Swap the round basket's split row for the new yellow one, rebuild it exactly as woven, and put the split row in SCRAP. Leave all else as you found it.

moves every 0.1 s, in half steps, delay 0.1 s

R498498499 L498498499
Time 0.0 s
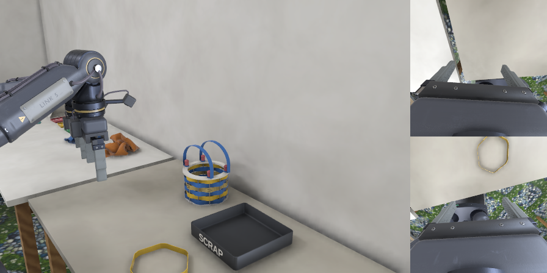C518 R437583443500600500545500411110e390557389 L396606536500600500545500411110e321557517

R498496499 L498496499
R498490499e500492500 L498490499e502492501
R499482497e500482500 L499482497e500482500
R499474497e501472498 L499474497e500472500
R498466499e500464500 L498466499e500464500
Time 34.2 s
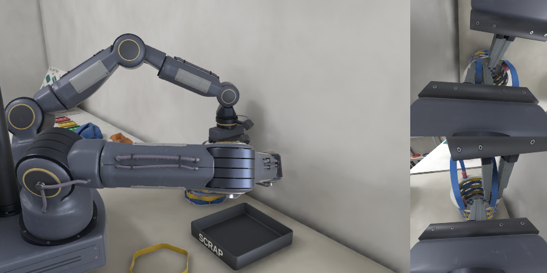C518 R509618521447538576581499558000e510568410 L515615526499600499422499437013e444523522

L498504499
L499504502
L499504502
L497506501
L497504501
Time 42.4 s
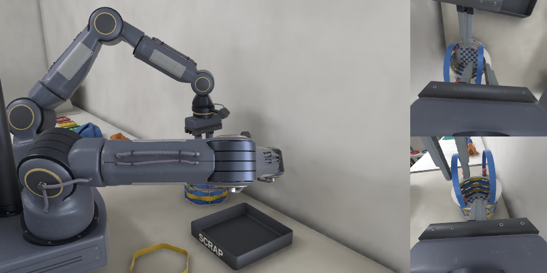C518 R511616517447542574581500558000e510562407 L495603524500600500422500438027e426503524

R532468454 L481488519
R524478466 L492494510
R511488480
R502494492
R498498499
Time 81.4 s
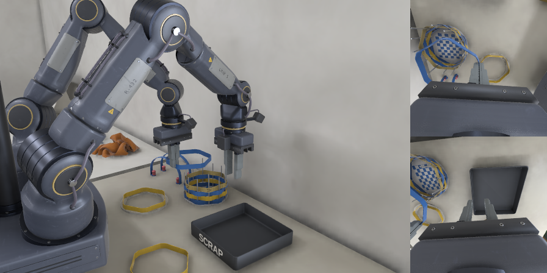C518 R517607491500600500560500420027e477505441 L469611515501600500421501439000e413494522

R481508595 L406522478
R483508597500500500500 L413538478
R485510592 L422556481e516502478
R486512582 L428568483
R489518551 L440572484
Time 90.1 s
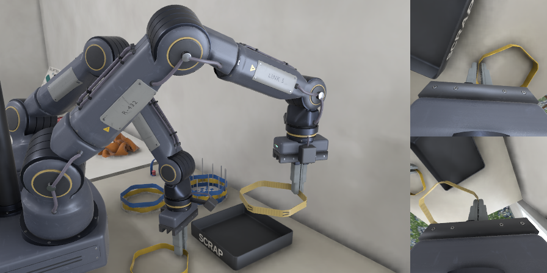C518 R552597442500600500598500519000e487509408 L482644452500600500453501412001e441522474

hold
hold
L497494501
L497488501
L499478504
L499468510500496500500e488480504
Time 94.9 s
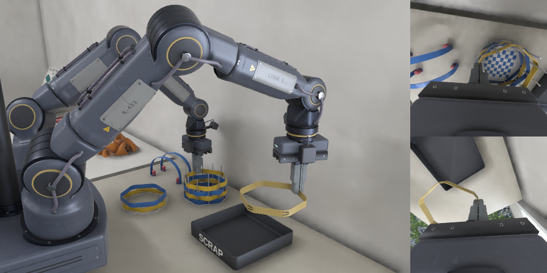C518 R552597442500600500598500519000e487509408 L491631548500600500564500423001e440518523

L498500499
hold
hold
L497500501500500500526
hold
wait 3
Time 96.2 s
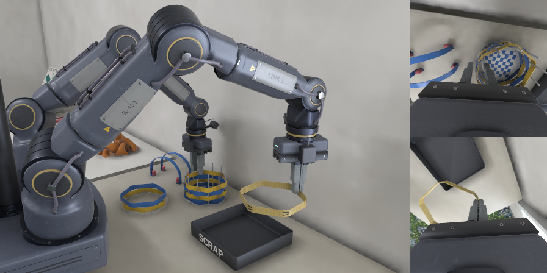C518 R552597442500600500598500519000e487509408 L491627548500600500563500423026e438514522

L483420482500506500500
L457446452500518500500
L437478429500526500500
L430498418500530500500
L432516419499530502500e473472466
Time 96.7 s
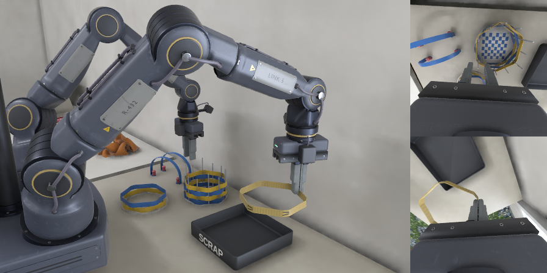C518 R551597442500600500598500519000e487509408 L481613537501600500552500414026e425500516

L433530421499528502500e485482468
L433538423500528500500
L433540423500528500500
L434538426500528500500
L437538429499526502500
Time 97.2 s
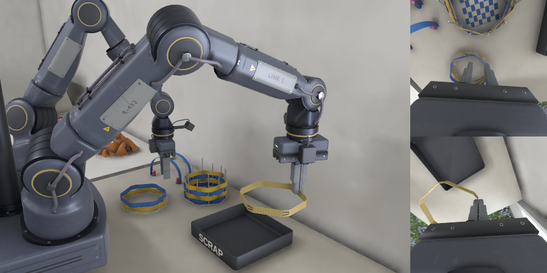C518 R552597442500600500598500519000e488509408 L463623515500600500527500404026e422497507

L451538444499520502500
L471536467500512500500
L487526487
L495512496
hold
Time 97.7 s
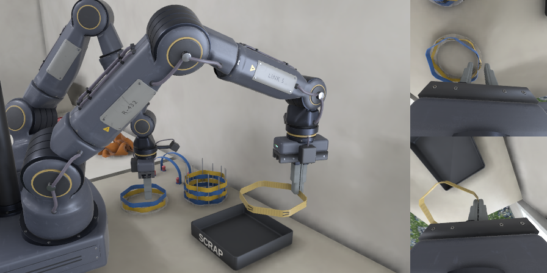C518 R552597442500600500598500519000e488509408 L454632505500600501514501401026e426500503

L497498501
hold
hold
L497508501498502499500
L497518501
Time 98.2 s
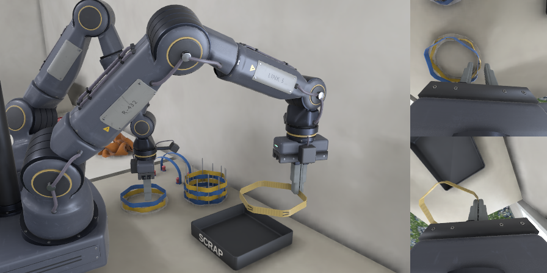C518 R552597442500600500598500519000e488509408 L454632505500600500514500401026e427500504

L497524503
L497522501
L498518499
L498512499
L497506501
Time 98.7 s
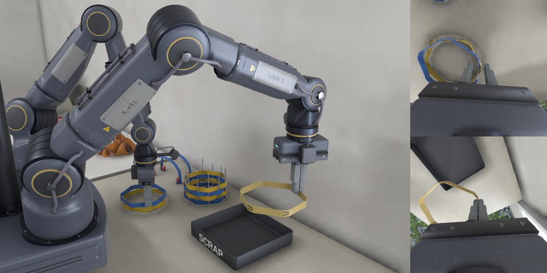C518 R552597442500600500598500519000e488509408 L454637505500600500513500401026e431504504

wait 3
L497498501500500500473
hold
hold
L498500499
hold
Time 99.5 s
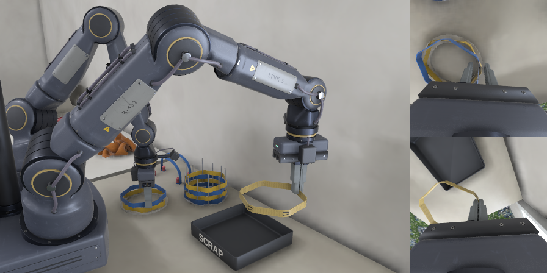C518 R552597442500600500598500519000e488509408 L454638505500600500513500401023e432504504

hold
hold
hold
L497496501
L497488501
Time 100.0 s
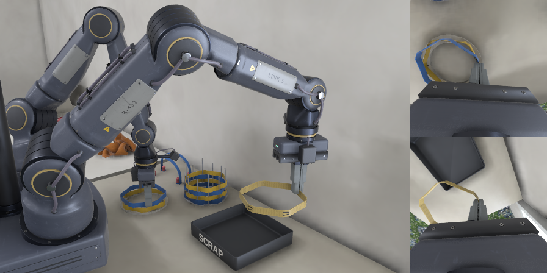C518 R552597442500600500598500519000e488509408 L454638505500600500513500401000e432504504

L499476502
L504464501
L518448504
L541432511
L556424514
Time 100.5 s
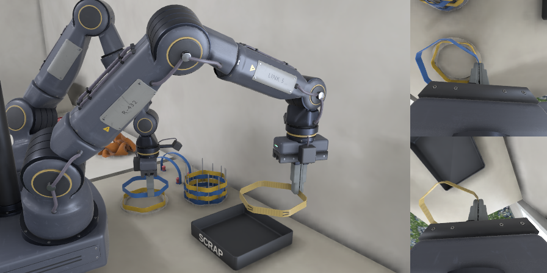C518 R552597442500600500598500519000e488509408 L459626506500600500513500401000e423498505

L562422516
L572434519
L587458522
L596484523
L601496525500502500500
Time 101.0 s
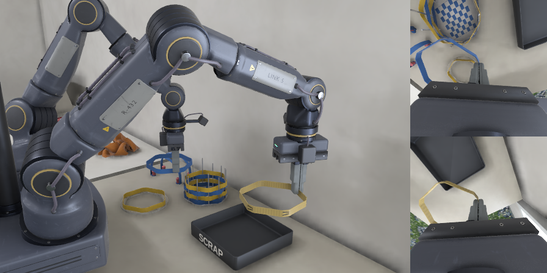C518 R552597442500600500598500519000e488509408 L481612511500600500513500401000e425499507

L601500525
L596500523
L573504520
L544516512
L520518504
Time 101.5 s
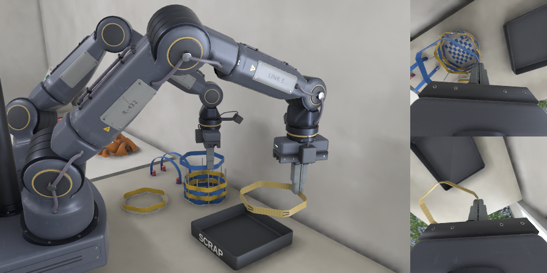C518 R552598442500600500598500519000e487509408 L503613517499600500512500401000e437510509

L504508501501500498500
hold
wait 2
L497500501
hold
L497502501
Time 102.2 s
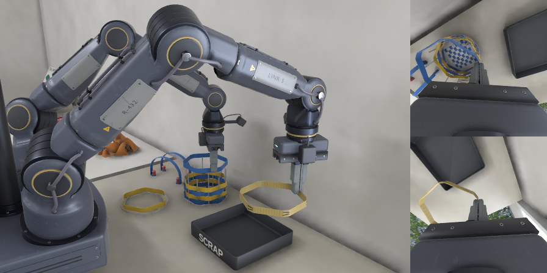C518 R552597442500600500598500519000e487509408 L505615517500600500512500401000e440513509

L497504501
L497504501
L496504501
L496510499
L498516499
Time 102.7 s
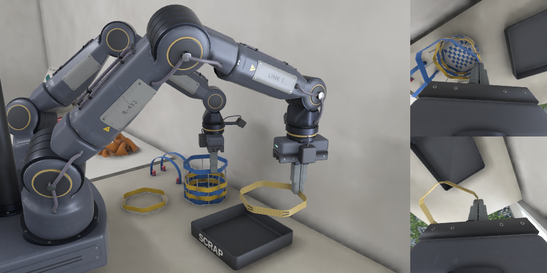C518 R552597442500600500598500519000e487509408 L505617517500600500512500401000e440514509

L497526501
L497536501
L497536501
L497528501e513518494
L497520501
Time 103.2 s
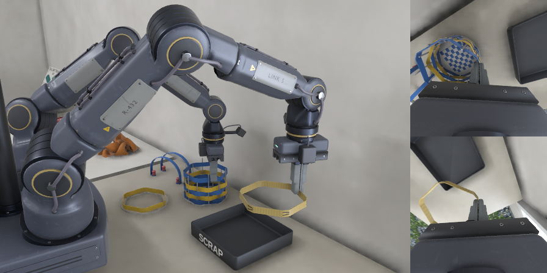C518 R552597442500600500598500519000e487509408 L505625517500600500512500401000e444518509

L498510499
L497504501501498498500
hold
L497498501500500500500
hold
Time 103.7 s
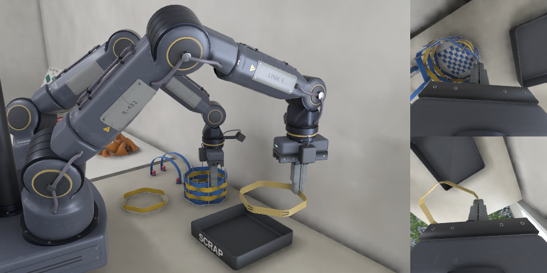C518 R552597442500600500598500519000e487509408 L505628517500600500513500401000e444519509

hold
L497498501500500500527
hold
hold
hold
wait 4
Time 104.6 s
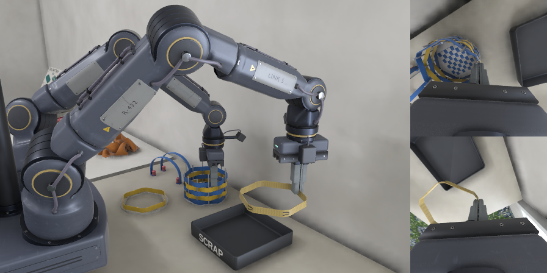C518 R552597442500600500598500519000e487509408 L505628517500600500513500401004e444519509

hold
hold
L496496499
L496484499
L497466501
L496440501
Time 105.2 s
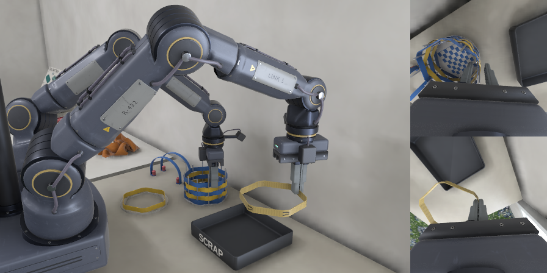C518 R552597442500600500598500519000e487509408 L505625517500600500513500401027e443517509

L486426498500502500500
L453448489500512500500
L422480483500520500500
L408506480500522500500
L408520480500522500500
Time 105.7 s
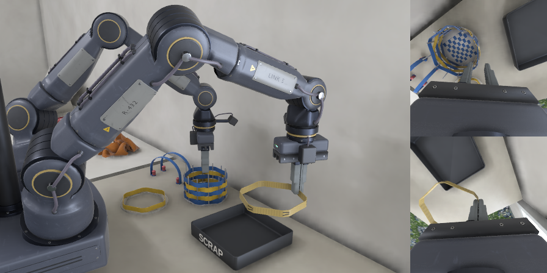C518 R552597442500600500598500519000e487509408 L493614514500600500503500400027e431504509

L408530478500524500500
L408532478500522500500
L408534480499522502500
L409534481499522502500
L409534481500522500500
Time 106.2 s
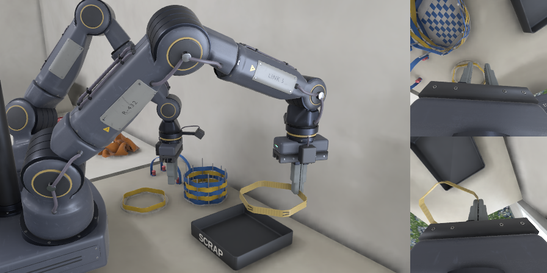C518 R552597442500600500598500519000e487509408 L468623509500600500481500402027e424499509

L412532479500522500500
L416534481500520500500
L425534484500518500500
L451532490500512500500
L478528495
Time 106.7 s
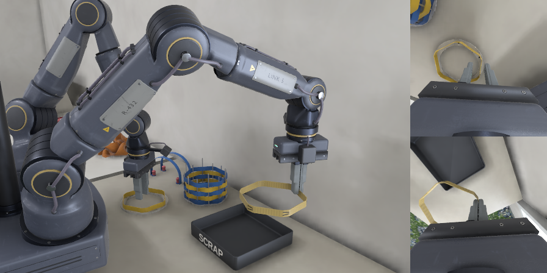C518 R552597442500600500598500519000e488509408 L447632504500600500463500407027e425499506

L492516499
hold
hold
hold
L500510500500502500500
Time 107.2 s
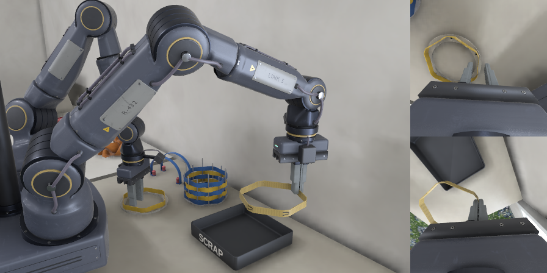C518 R552597442500600500598500519000e487509408 L445635503500600500462500407027e427500506

L500520500
L499524502
L497522501
L498518499
L498514499
